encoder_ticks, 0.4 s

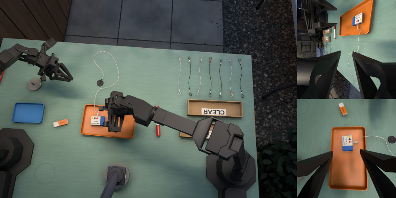R joints 68 24 83 17 48 147, 222 59 112, -5 48 -87, 100 5 -3, 56. L joints 16 5 113 57 72 -14, 356 214 158, -20 -77 -60, 1 61 -79, 24. Camera 10 -112 1086, 29 1 -96, 7 -100 1
2825,2320,2994,2245,2593,3722,56,2233,2106,3333,2697,2871,1891,24

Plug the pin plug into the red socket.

done
